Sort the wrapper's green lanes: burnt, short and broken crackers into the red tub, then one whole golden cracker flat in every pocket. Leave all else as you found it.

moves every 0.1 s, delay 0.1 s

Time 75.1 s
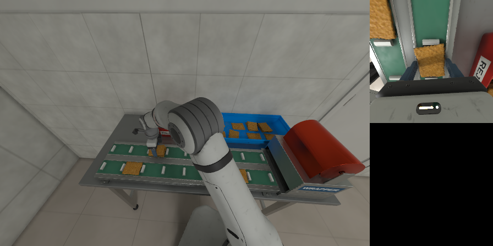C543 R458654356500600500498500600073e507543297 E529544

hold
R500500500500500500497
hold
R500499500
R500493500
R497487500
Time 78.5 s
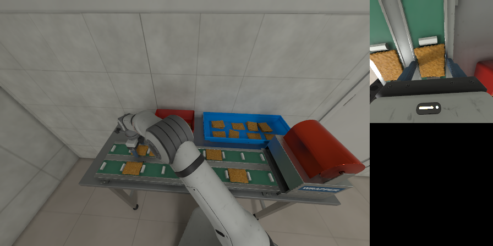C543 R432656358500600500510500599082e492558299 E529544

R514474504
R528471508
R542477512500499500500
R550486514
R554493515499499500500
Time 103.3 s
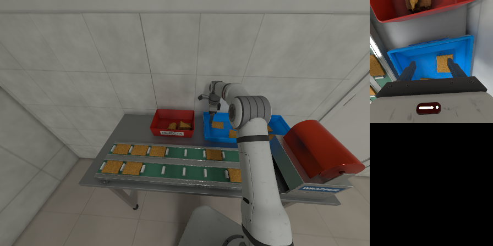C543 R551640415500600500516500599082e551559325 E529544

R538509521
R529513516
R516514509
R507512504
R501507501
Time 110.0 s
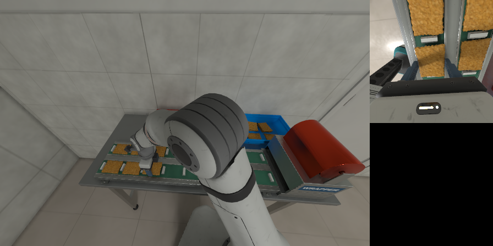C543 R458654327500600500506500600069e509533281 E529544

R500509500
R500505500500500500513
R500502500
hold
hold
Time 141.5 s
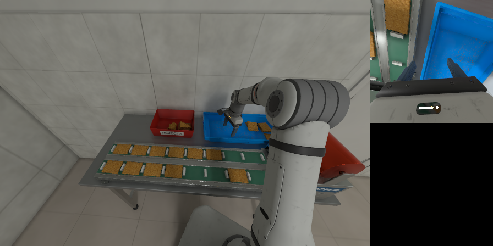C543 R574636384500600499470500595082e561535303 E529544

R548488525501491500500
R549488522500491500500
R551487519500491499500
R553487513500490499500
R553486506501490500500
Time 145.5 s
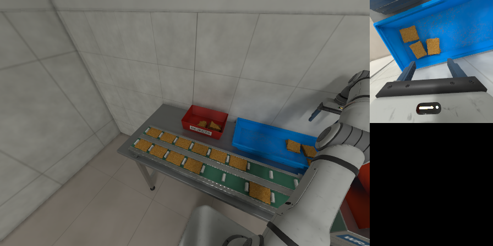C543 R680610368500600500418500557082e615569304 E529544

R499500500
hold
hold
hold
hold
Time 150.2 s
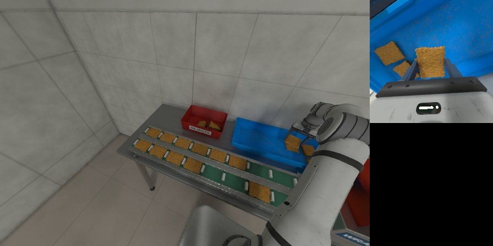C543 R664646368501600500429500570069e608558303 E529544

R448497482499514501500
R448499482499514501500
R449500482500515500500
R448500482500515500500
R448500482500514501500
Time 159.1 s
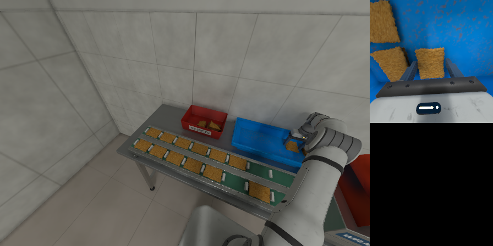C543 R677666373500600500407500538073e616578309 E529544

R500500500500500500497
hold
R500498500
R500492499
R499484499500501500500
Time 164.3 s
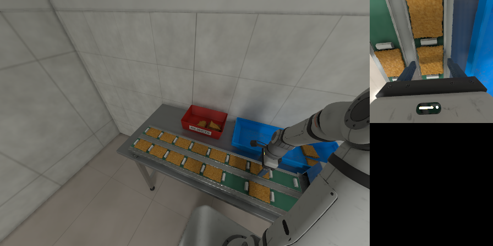C543 R602649330500600500543500590082e571521275 E529544

R530471513500517500500
R533475515500518500500
R535477515499518499500
R536479515499518499500
R537480515500519500500
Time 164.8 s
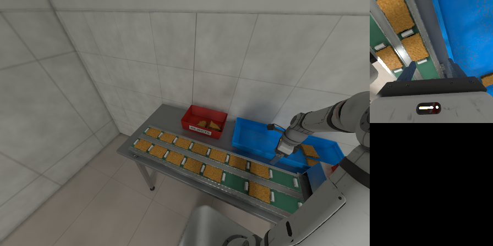C543 R617636336500600500567500574082e575522275 E529544

R537480512500519500500
R538480509500518499500
R539480505500518499500
R540480501500518500500
R540481496500519500500
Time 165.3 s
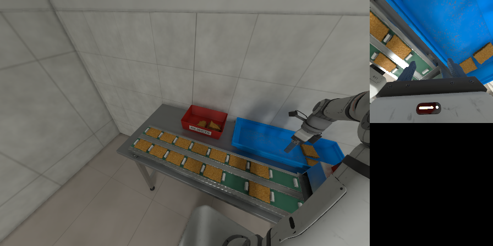C543 R639624342500600500590500544082e585527279 E529544

R539482492500519499500
R538482487500518499500
R537483483500518500500
R536484480500518500500
R535484479500519499500
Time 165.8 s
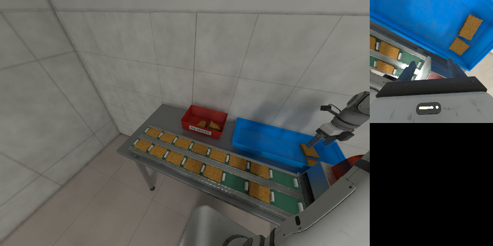C543 R658615337499600500599501515082e592530278 E529544

R535485478500519499500
R535485477500518500500
R535485477500518500500
R535486477500518500500
R535487476499518499500
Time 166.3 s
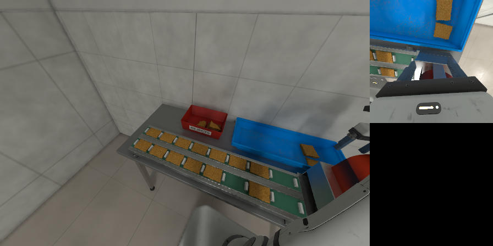C543 R678606324499600500597501477082e603534273 E529544

R535491476499518499500
R531497480500515500500
R525503484500511500500
R515508490500506500500
R506509495500503499500
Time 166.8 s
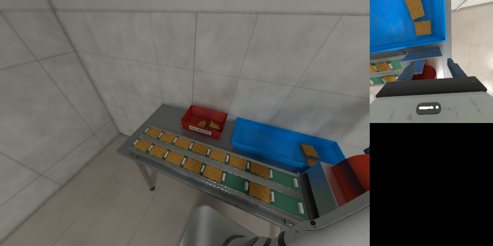C543 R694604314499600500588501452082e612540272 E529544

R501506499
R500502500
hold
hold
R500499500
R500495500e501497501
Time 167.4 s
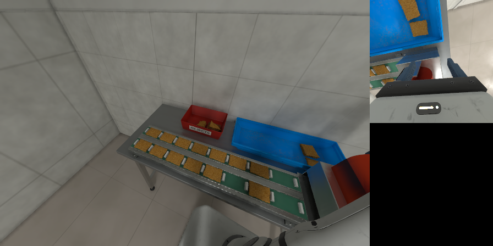C543 R695606313500600500587500451082e612540271 E529544

R500489500e501490500
R500481500e501483500
R500475500e500480500
R500475500e500480500
R500479500e500480500
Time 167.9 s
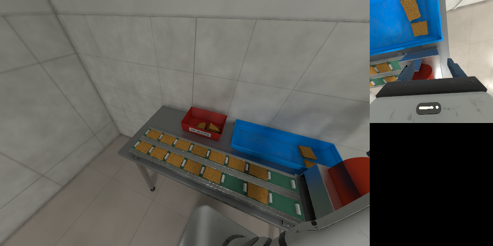C543 R695604313500600500587500451082e612539271 E529544

R500481500e501480500
R500481500e501480500
R499480499e500480500
R499481499e500481500
R500482500e501482500
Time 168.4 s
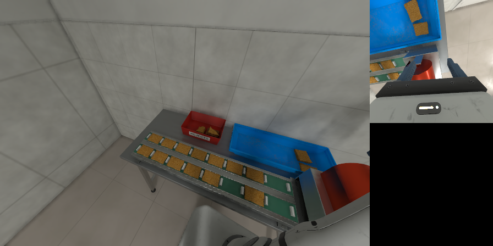C543 R695604313500600500587500451082e612539271 E529544

R500481500e501481501
R500484500e501481501
R500490500e501485501
hold
R500500500
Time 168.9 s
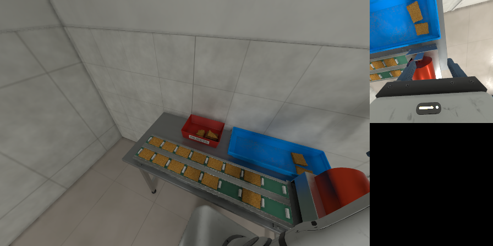C543 R695606313500600500587500451082e613540272 E529544

hold
hold
hold
B504500505
B512500517
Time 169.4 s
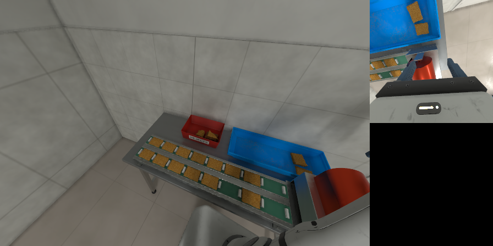C543 R695606313500600500587500451082e613540272 E529544

B521501533
R500502504 B525501543
B523501543
B513501531
hold
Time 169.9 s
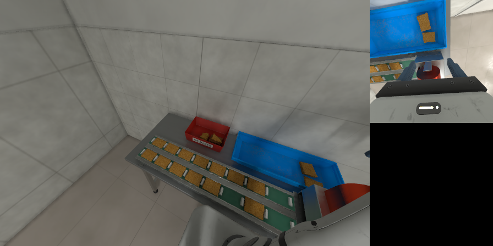C543 R695606313500600500587500451082e612540271 E529544

R499497495500500500500
hold
hold
R500501501
hold
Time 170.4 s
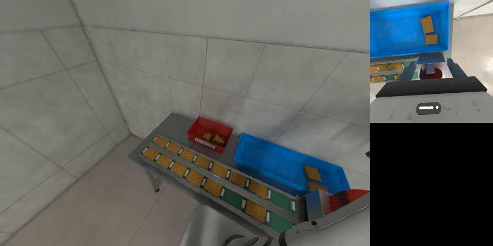C543 R695606313500600500587500451082e612540271 E529544

hold
hold
R500508500 B500500500
R499516500
R499529501
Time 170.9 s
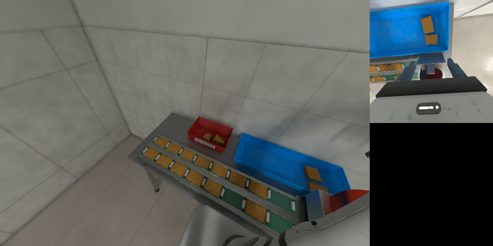C543 R695608313500600500587500451082e613540272 E529544

R499540501
R499549501
R498552501
R498554501
R498554501
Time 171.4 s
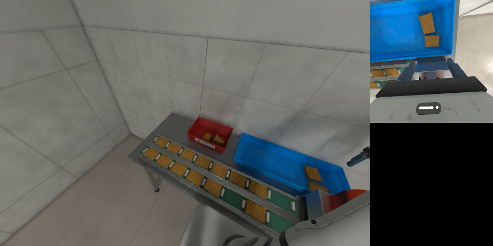C543 R695629314500600500587500451082e616544274 E529544

R499554501
R499553501
R499551501
R498548501
R499540501
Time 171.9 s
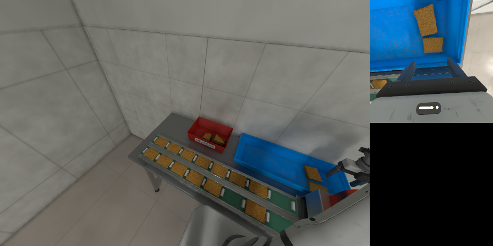C543 R694660314500600500587500451082e624555278 E529544

R499532500
R499522500
R499514500500499500500
R500507500
R500502500
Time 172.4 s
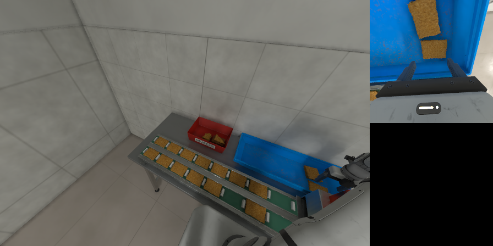C543 R694674315500600500587500452082e627561280 E529544

hold
hold
hold
R501500500500493500500
R502499499500485500500
R502500499501481500500
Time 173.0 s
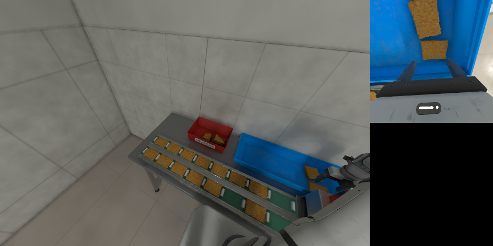C543 R694674315500600500589500455082e627561280 E529544

R502500499501481500500
R502500499500481500500
R502499500500481500500
R502500500500481500500
R502500500500481500500
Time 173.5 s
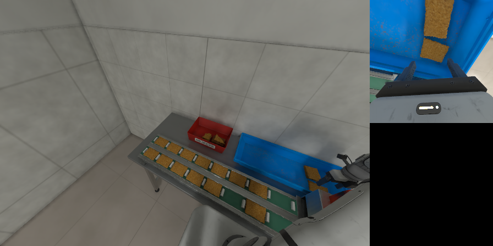C543 R695674314500600500600500492082e628561280 E529544

R502500500500482500500
R502499500500482500500
R502499499500481500500
R502500499500481500500
R502500499500481500500
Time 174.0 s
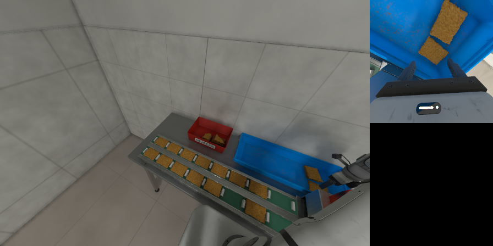C543 R696674314500600500596500527082e628562280 E529544

R502500500500481500500
R502499500500482500500
R502499500500482500500
R502500499500481500500
R502500499500481500500
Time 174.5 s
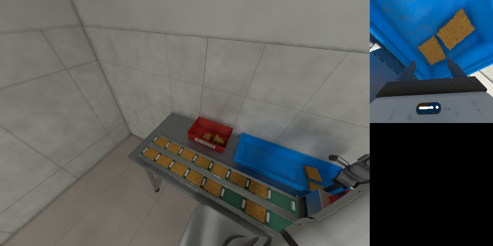C543 R697674314500600500584500555082e629563280 E529544

R502499500501482500500
R502499500501482501500
R502500499500483500500
R502500499500485500500
R501500500500491500500
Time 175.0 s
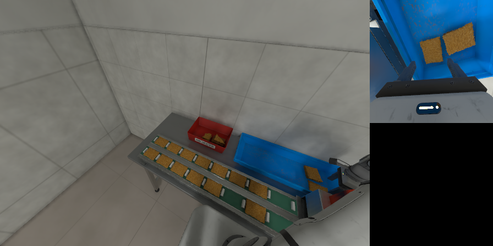C543 R698674314500600500558500581082e629563279 E529544

hold
hold
hold
hold
R501506499500500500497
R503515499
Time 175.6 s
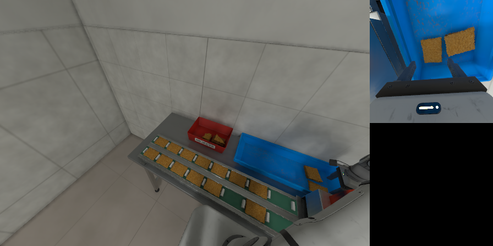C543 R699674314500600500554500584082e630564280 E529544

R504525499500499500500
R505531500
R503531500500499500500
R502527499
R501518499
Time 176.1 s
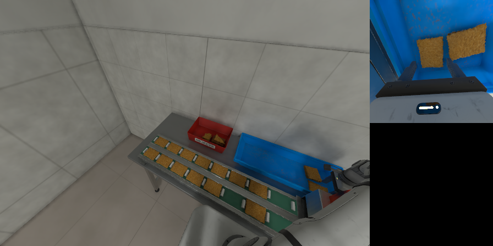C543 R700687314500600500553500585079e634573281 E529544

R500511500500500500497
R499505500
R499503500
R500501500500500500497
hold
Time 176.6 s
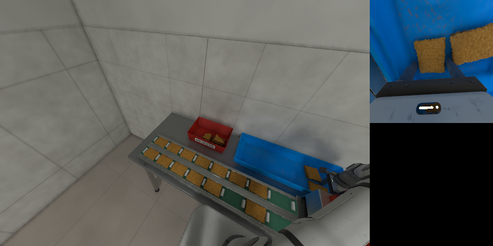C543 R701693314500600500552500585076e635576282 E529544

R500499500500500500497
hold
R500499500500500500497
hold
R500499500
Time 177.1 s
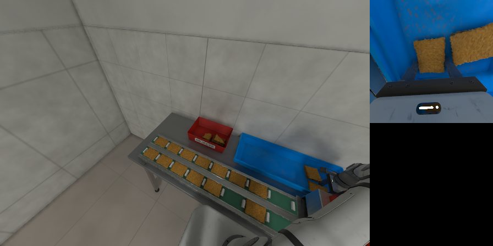C543 R701693314500600500553500585069e635577282 E529544

R500492499
R499482500
R497467501
R492456502
R482452505
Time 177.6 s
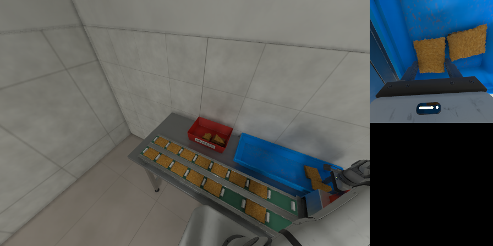C543 R700683314500600500553500585069e633572281 E529544

R470456509500499500500
R459468514
R451481516500499500500
R446493517
R445500517500499501500
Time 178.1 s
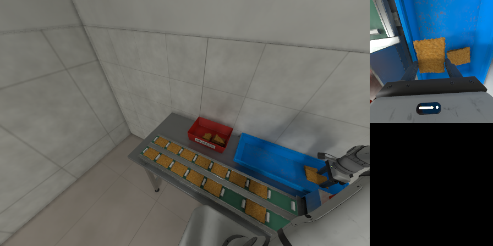C543 R677666321501600500551500586069e616549282 E529544

R444503516500499501500
R444504514500499500500
R444505508500499500500
R444506499
R451507482500499501500
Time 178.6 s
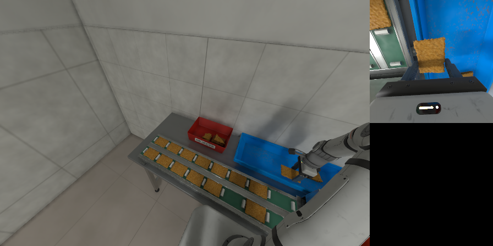C543 R650668326501600500550500587069e605541286 E529544

R460508467
R473509455500499501500
R483509452
R489509457
R491510466
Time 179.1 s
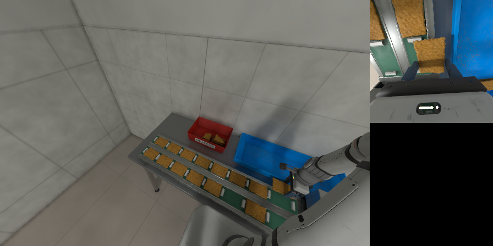C543 R634673305500600500549500587069e599533278 E529544

R494510478
R497510488
R499506495
hold
hold
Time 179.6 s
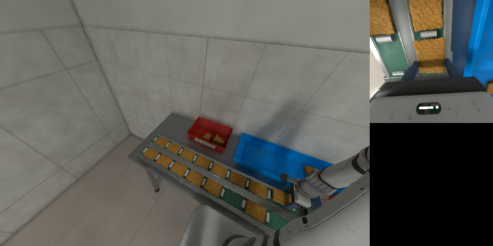C543 R632677298500600500549500587069e601534276 E529544

hold
hold
R501505500500499500500
R502511499
R502513499
R501512499
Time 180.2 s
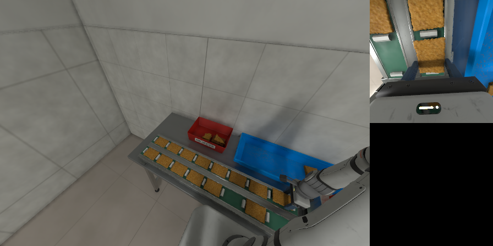C543 R633681298500600500548500588069e604537278 E529544

R500509499
R500506500500500500513
R500503500
hold
hold
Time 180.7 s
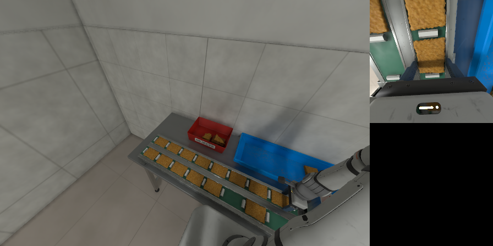C543 R633684298500600500548500588082e606539279 E529544

hold
hold
R500492500
R500483501500499500500
R501474503500494500500
R504469507500488500500
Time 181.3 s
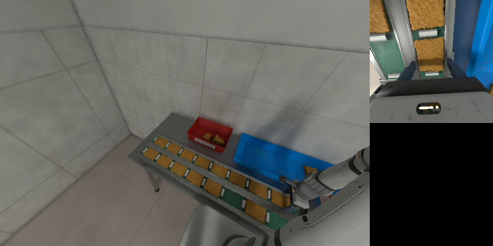C543 R633681298500600500547500588082e604536278 E529544

R508470515500484500500
R511475522500483500500
R513484527500482500500
R515491530500481500500
R516497532500481500500
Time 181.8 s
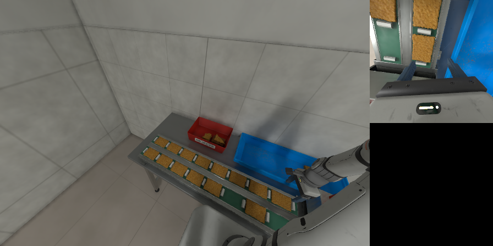C543 R638667309500600500518500598082e597532277 E529544

R517501533500482500500
R518503532501482500500
R519504530501482500500
R522505527500481500500
R525505525500481500500
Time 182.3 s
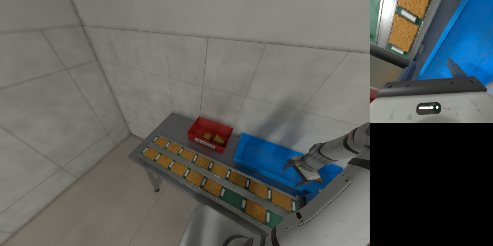C543 R647667325500600500484500599082e602540286 E529544

R528504522501482500500
R530504519501482500500
R532504516500482500500
R533504513500482500500
R535504509501482500500
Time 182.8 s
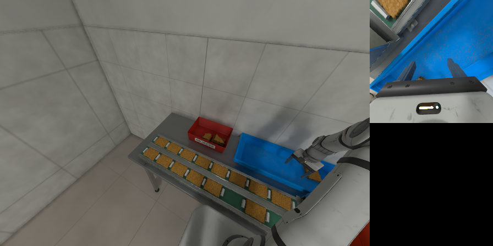C543 R663670336500600499451500587082e611551291 E529544

R536503506501481500500
R536503504500481499500
R536504503500482499500
R536504501500482500500
R536503501500482500500
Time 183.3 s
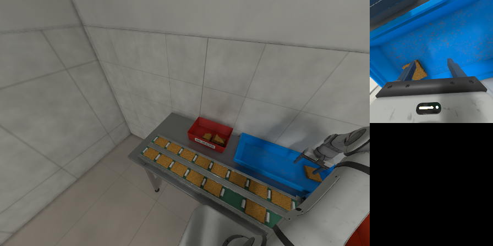C543 R680671339500600500427500568082e619560292 E529544

R536503501501482500500
R535503502501482500500
R533503501500484499500
R530503501500487499500
R523502501500491500500
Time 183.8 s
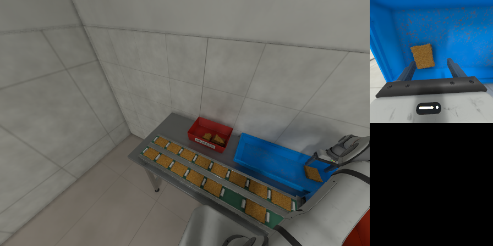C543 R700673340500600500408500539082e630579293 E529544

R516501500
R508501500
hold
hold
hold
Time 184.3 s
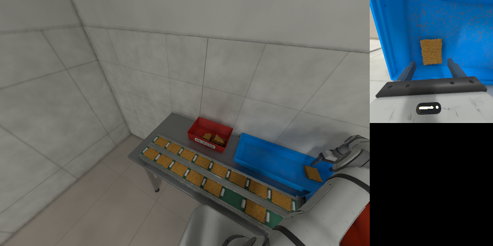C543 R706674340499600500406500534082e633585293 E529544

hold
R500505501
R500512502
R500522504500501500500
R500527505500502499500
R499527503
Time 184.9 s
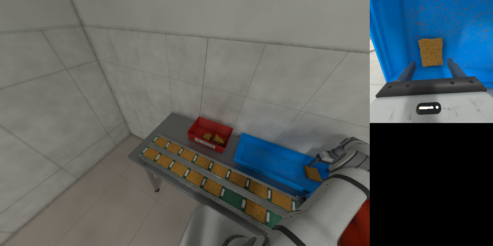C543 R706680341500600500406500535082e633588294 E529544

R500521502500501500497
R500516500
R500511500
R500505500501500500497
hold
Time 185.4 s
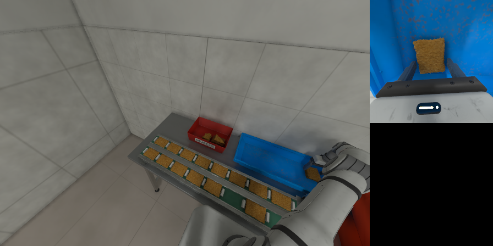C543 R706690342500600500407500536076e634596295 E529544

R500499500500500499497
hold
R500500500500500500497
R500500499
R500500499500500500497
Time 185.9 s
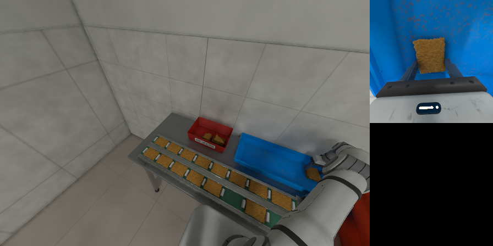C543 R706690342500600500407500536070e634595295 E529544

hold
R500498500
R500492500
R499483500500501500500
R494470500500505500500
